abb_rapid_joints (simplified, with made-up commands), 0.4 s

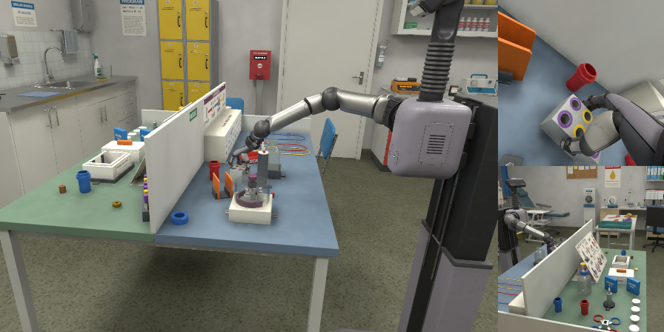R joints 98 50 53 70 -98 -36 51, 618 -324 42, -6 10 -99, 94 -32 -9, 50, tips 13 9 105, 20 72 105, 6 72 105, -8 34 52. Torso joints 818. Base. Camera 463 1025 560, 8 -94 -34, -99 -10 3
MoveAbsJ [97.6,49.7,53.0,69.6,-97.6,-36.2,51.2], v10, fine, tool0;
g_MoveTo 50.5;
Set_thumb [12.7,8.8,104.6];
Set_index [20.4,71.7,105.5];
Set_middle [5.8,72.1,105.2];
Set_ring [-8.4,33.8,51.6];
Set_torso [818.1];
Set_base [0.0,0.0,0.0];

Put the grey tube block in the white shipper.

MoveAbsJ [101.2,50.7,53.0,72.1,-97.0,-39.1,50.8], v40, fine, tool0;
g_MoveTo 35.6;
Set_thumb [14.8,38.0,98.4];
Set_index [19.1,55.9,103.3];
Set_middle [5.3,57.9,102.3];
Set_ring [-8.4,33.8,49.6];
Set_base [0.2,0.2,0.0];
